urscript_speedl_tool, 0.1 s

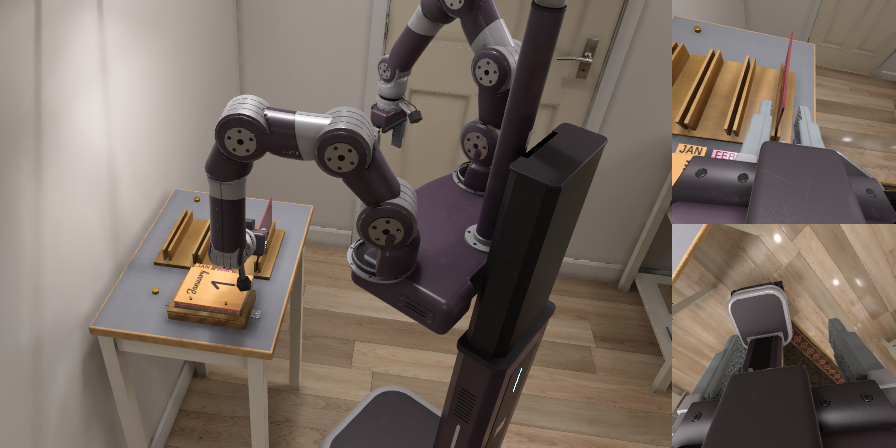R 170 801 1366, 0 100 0, 65 0 76, 94. L -139 875 1088, 12 50 86, 99 0 -14, 28. Base. Camera 1018, 3 61 79, 100 -5 0

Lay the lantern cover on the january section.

speedl(in_tool([0.000, 0.000, 0.000, 0.00, 0.00, 0.00]), a=5) # right
rq_move(0) # right
speedl(in_tool([-0.009, 0.000, 0.090, 0.00, 0.00, 0.00]), a=5) # left
rq_move(179) # left
set_base([0.000, 0.000, 0.00])
